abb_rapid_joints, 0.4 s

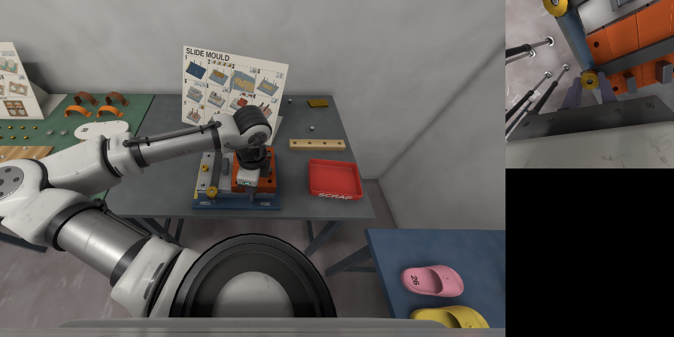R joints -72 95 86 143 -96 -89 30, 536 5 109, 0 1 -100, 98 -19 0, 31. Torso joints 642. Base. Head 0 54. Camera 243 0 604, 58 0 -81, 0 -100 0
MoveAbsJ [-72.2,95.0,85.8,142.6,-96.3,-89.1,30.3], vmax, fine, tool0;
g_MoveTo 30.8;
Set_torso [642.5];
Set_base [0.0,0.0,0.0];
Set_head [0.1,54.4];

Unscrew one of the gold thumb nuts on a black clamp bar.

MoveAbsJ [-72.3,98.5,86.7,142.9,-97.3,-85.5,-23.4], vmax, fine, tool0;
g_MoveTo 0.0;
Set_base [-0.1,0.1,0.0];
Set_head [-0.1,54.3];
